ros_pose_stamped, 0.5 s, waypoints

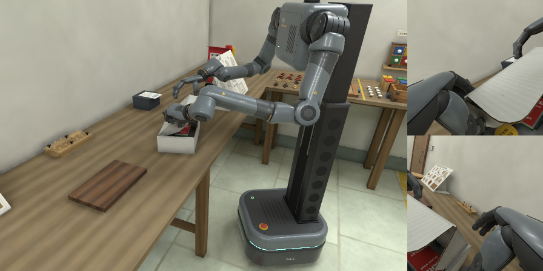R 559 -93 929, 29 36 -89, 94 6 34, 74, tips 18 1 123, 28 92 125, 6 92 124, -16 90 121. L 607 141 913, 15 -47 -87, -76 51 -41, 30, tips 17 -27 122, 26 -74 124, 6 -72 123, -13 -40 64. Base. Camera 604 1160 1395, -10 -88 -47, -99 10 2
right_pose: {position: {x: 0.5594, y: -0.0932, z: 0.9285}, orientation: {x: -0.642, y: -0.729, z: -0.239, w: 0.008}}
right_gripper: {position: 0.0744}
right_thumb: {thumb_x: 0.0183, thumb_y: 0.0011, thumb_z: 0.1232}
right_index: {index_x: 0.0277, index_y: 0.0917, index_z: 0.1246}
right_middle: {middle_x: 0.0056, middle_y: 0.0922, middle_z: 0.1245}
right_ring: {ring_x: -0.0165, ring_y: 0.0902, ring_z: 0.1212}
left_pose: {position: {x: 0.6065, y: 0.1414, z: 0.9127}, orientation: {x: 0.425, y: -0.868, z: 0.255, w: 0.038}}
left_gripper: {position: 0.0299}
left_thumb: {thumb_x: 0.0170, thumb_y: -0.0267, thumb_z: 0.1222}
left_index: {index_x: 0.0260, index_y: -0.0744, index_z: 0.1242}
left_middle: {middle_x: 0.0056, middle_y: -0.0718, middle_z: 0.1233}
left_ring: {ring_x: -0.0132, ring_y: -0.0403, ring_z: 0.0636}
base: {forward: 0.0000, left: 0.0000, turn_left: 0.000}

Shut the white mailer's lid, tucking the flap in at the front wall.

right_pose: {position: {x: 0.5469, y: -0.1115, z: 0.9648}, orientation: {x: -0.708, y: -0.698, z: -0.079, w: 0.070}}
right_gripper: {position: 0.0749}
right_thumb: {thumb_x: 0.0171, thumb_y: 0.0007, thumb_z: 0.1233}
right_index: {index_x: 0.0275, index_y: 0.0926, index_z: 0.1246}
right_middle: {middle_x: 0.0056, middle_y: 0.0925, middle_z: 0.1247}
right_ring: {ring_x: -0.0164, ring_y: 0.0926, ring_z: 0.1211}
left_pose: {position: {x: 0.6065, y: 0.1452, z: 0.9092}, orientation: {x: 0.386, y: -0.889, z: 0.242, w: 0.030}}
left_gripper: {position: 0.0350}
left_thumb: {thumb_x: 0.0177, thumb_y: -0.0224, thumb_z: 0.1231}
left_index: {index_x: 0.0260, index_y: -0.0730, index_z: 0.1244}
left_middle: {middle_x: 0.0056, middle_y: -0.0728, middle_z: 0.1243}
left_ring: {ring_x: -0.0132, ring_y: -0.0415, ring_z: 0.0607}
